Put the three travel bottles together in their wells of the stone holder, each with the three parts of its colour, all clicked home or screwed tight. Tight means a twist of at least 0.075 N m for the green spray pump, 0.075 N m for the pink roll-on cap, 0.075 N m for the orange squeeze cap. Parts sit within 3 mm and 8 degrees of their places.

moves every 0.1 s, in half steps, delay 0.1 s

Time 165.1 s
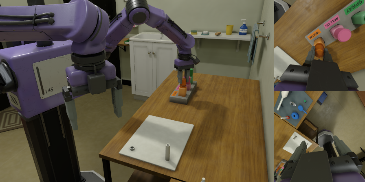C525 R474571358500600500411500455094e392522374 L560622529500600501599500513031e500522492

L498504499499654502500
L498504499499654502500e494478550
L497504501499654502500
L499504502499654502500
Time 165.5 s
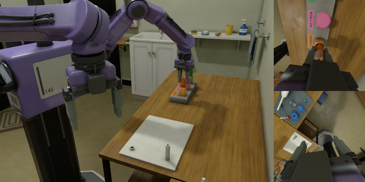C525 R474571358500600500411500455094e392522374 L560622529500600501581500441031e499519497

L499504502499654502500
L500504500499654502500e494484561
L500504500500654500500
L500504500500654500500
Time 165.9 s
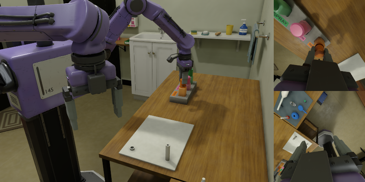C525 R474571358500600500411500455094e392522374 L560622529500600500507500400031e498515507

L500504500500654500500
L500504500500654500500
L500504500500654500500e493502563
L500502500500654500500e494502541
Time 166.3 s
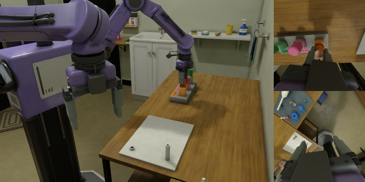C525 R474571358500600500411500455094e392522374 L560622529500600500421500439031e496514521

L500502500500650500500e499502518
L500502500500628500500e500502512
L500502500500602500500e501502503
L500502500500564500500
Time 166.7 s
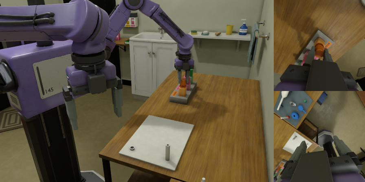C525 R474571358500600500411500455094e392522374 L560623529500600500400500507031e495514524

L500502500500528500510
L500502500500484500500
L500502500500446500500
L499500502500408500500
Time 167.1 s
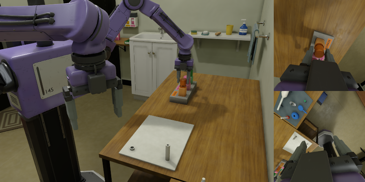C525 R474571359500600500411500455094e392522374 L560623529500600500405500530041e496514524

L497500501500382500500
L498498499500364500500e510504429
L500498500500358500500
L500498500500356500500
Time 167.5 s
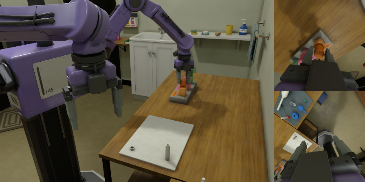C525 R474571359500600500411500455094e392522374 L560623529500600500408500462041e497514512

L500500500500356500500
L500500500500356500500
L500500500500358500500e510520441
L500500500500358500500
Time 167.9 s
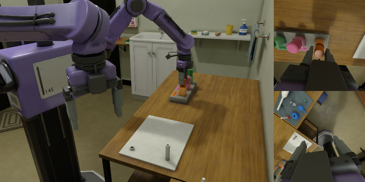C525 R474571358500600500411500455094e392522374 L560623529500600500456500410041e498516504

L501500498500356500500
L500500500500356500500
L500498500500356500500e507524453
L500498500500356500500
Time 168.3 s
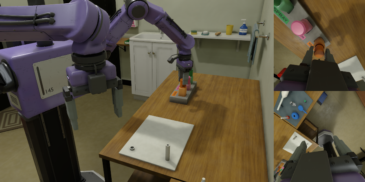C525 R474571358500600500411500455094e392522374 L560623529500600500535500406041e500520496

L500500500500356500500
L500500500500356500500
L500500500500356500500e505524468
L500500500500356500500
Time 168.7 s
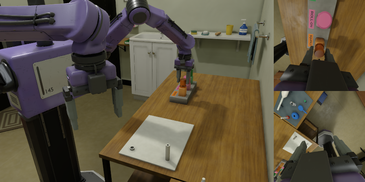C525 R474571358500600500411500455094e392522374 L560623529500600500593501462041e501523489

L500500500501356498500
L500500500501356498500e504522474
L500500500500360500500
L499500502500378500500
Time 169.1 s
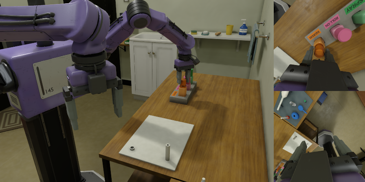C525 R474571358500600500411500455094e392522374 L560623529500600500586500551041e501528483

L500500500500404500500e502514485
L500500500500440500500
hold
L500498500
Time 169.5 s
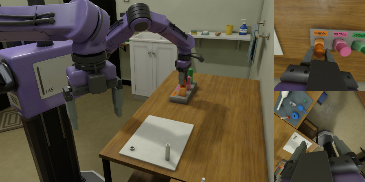C525 R474571359500600500411500455094e392522374 L560623529500600500551500586041e502529482

hold
hold
L500500500500528500486
L500500500500558500500
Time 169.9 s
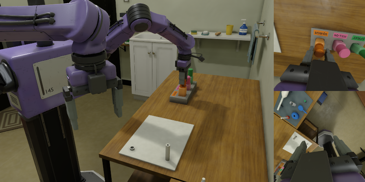C525 R474571358500600500411500455094e392522374 L560623529500600500547500588041e502530482

L500500500500596500500e498488511
L500500500500620500500
L498500499500636500500
L498500499500642500495e496482523
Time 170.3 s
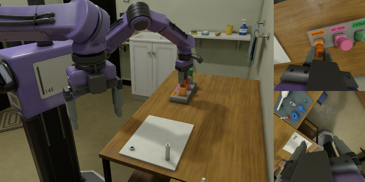C525 R474571359500600500411500455094e392522374 L560623529500600500586500551031e501527484

L498500499499644502500
L498500499499644502500e498482527
L498500499499644502500
L498500499499644502500
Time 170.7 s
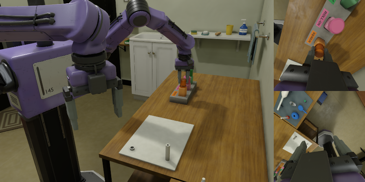C525 R474571358500600500411500455094e392522374 L560623529500600501598500483031e501525487

L498500499499644502500e496478537
L498500499499644502500
L498500499499644502500
L500500500499644502500e494480545
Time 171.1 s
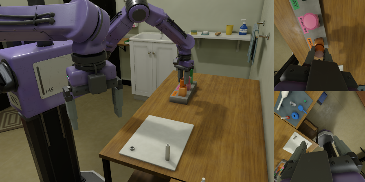C525 R474571358500600500411500455094e392522374 L560623529500600501546500411031e500520495

L500500500499644502500
L500500500499644502500
L498500499500644500500
L498500499498644499500e491482558
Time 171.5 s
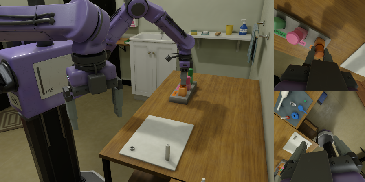C525 R474571358500600500411500455094e392522374 L560623529500600501466501406031e499517503

L498500499497644501500
L498500499499644502500
L498500499499644502500
L498500499499640502500
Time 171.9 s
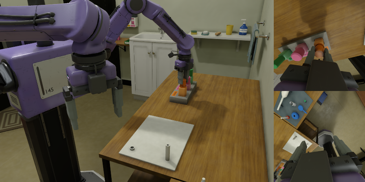C525 R474571359500600500411500455094e392522374 L560623529500600501412500452031e497515510

L498500499499622502500
L498500499499596502500e496500546
L498500499499560502500
L498500499499526502510
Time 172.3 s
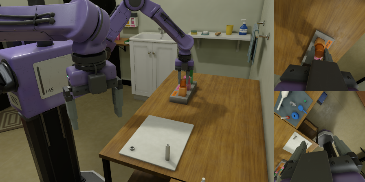C525 R474571359500600500411500455094e392522374 L560623529500600501404500526031e496514522

L498500499499482502500
L498500499500444500500
L499500502500406500500
L500500500500380500500
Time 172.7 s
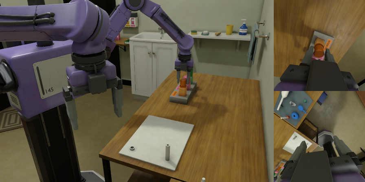C525 R474571359500600500411500455094e392522374 L560623529500600500402500522041e496514521

L500500500500366500500e509506433
L500498500500360500500
L500498500500358500500
L500500500500356500500
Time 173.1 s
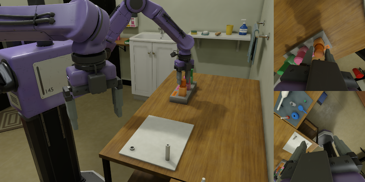C525 R474571358500600500411500455094e392522374 L560623529500600500412500453041e498515511

L500500500500356500500e509520438
L500500500500356500500
L500500500500356500500
L500500500500356500500
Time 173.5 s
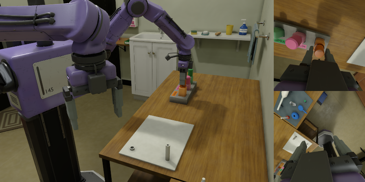C525 R474571359500600500411500455094e392522374 L560623529500600500475500403041e499518501

L500500500500356500500
L500500500500356500500e507526453
L500500500500356500500
L500500500500356500500
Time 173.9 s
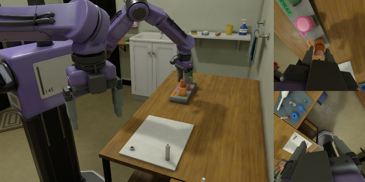C525 R474571359500600500411500455094e392522374 L560623529500600500554500416041e500521493

L500500500500356500500
L500500500500356500500e505524468
L500500500500356500500
L500500500500356500500
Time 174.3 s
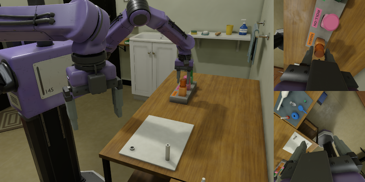C525 R474571358500600500411500455094e392522374 L560623529500600500598500482041e501525488

L500500500500356500500e504520474
L500498500500360500500
L500500500500378500500
L500500500500404500500
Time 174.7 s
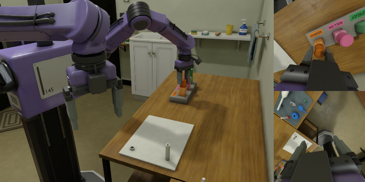C525 R474571358500600500411500455094e392522374 L560623529500600500575500567041e502529483

L500500500500440500500
L500498500500476500486e500506493
L500498500500518500500
L500500500500556500500
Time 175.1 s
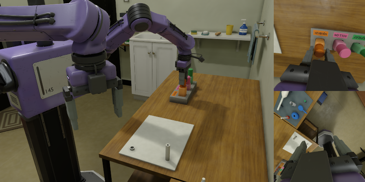C525 R474571358500600500411500455094e392522374 L560623529500600500549500587030e502530482

L498500499500592500500
L498500499500620500500e496486514
L498500499500636500496
L498500499500642500500
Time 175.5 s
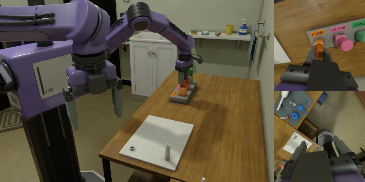C525 R474571359500600500411500455094e392522374 L560623529500600500580500559031e502528483

L500500500500644500500e497482524
L500500500499646502500
L500500500499646502500
L498500499499646502500e497478533
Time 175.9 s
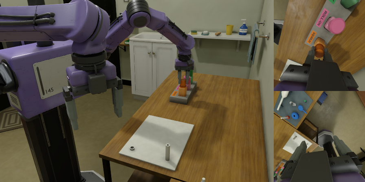C525 R474571358500600500411500455094e392522374 L560623529500600501598500482031e501525487

L498500499499644502500
L498500499500644500500
L498500499500644500500e494478541
L498500499499646502500
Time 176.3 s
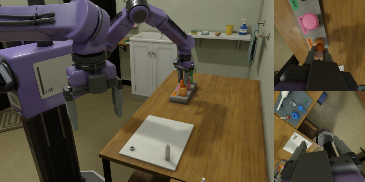C525 R474571358500600500411500455094e392522374 L560623529500600501554501416031e500522493

L500500500499646502500
L500500500499646502500e495480551
L500500500497644501500
L500500500498644499500
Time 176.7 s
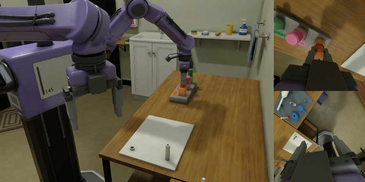C525 R474571358500600500411500455094e392522374 L560624529500600501474501403031e499518500

L498500499498644499500
L498500499500640500500e491488558
L499500497499622502500
L498500499499596502500
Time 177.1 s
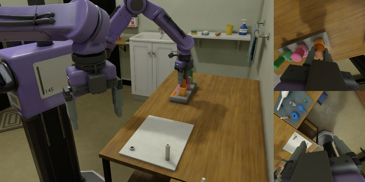C525 R474571359500600500411500455094e392522374 L560624529500600501408501461031e498515512

L499500497499562502500
L498500499499532502504
hold
hold
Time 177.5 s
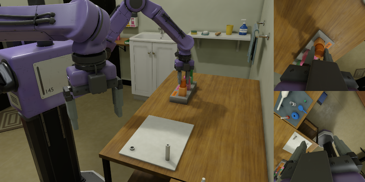C525 R474571359500600500411500455094e392522374 L560624529500600501400500494032e497515516

hold
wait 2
L498500499500526500500
L498500499500548500500
L498500499500564500500
